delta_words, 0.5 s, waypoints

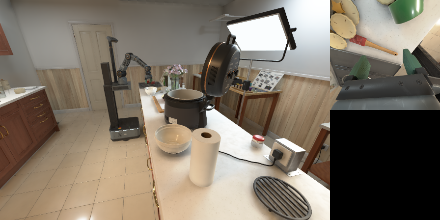R -245 421 2030, 0 100 1, -74 1 -67, 82. Base. Camera 545, 0 40 92, 100 1 0

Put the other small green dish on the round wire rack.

R left 3 down 23 near 100 ccw 14 B500500500
